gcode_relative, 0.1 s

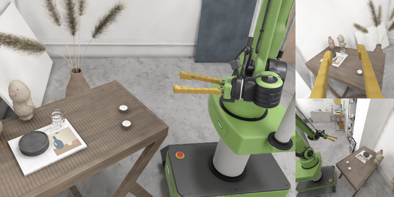R 384 150 339, 87 -46 -17, -46 -89 5, 65. Camera 615 851 830, -14 -78 -61, -99 13 7

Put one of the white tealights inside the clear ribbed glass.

G91 G1 X10.3 Y-17.2 Z-8.9 A1.7 B1.5 C-2.7 S64.0
